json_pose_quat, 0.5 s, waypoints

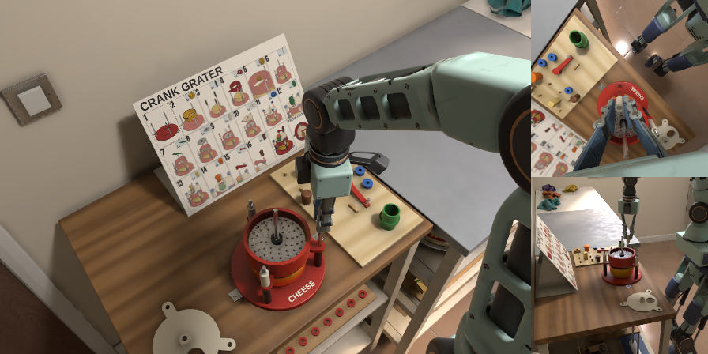R 388 -72 191, 0 0 -100, -87 50 0, 17. Base. Camera 48 268 889, 54 -35 -77, -59 -81 -5
{"arm": {"position": [0.388, -0.072, 0.191], "rotation": [0.003, -0.501, 0.865, 0.000], "gripper": 0.017}, "base": [0.000, 0.000, 0.000]}

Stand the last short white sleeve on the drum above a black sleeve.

{"arm": {"position": [0.389, -0.073, 0.142], "gripper": 0.012}, "base": [0.000, -0.001, -0.001]}
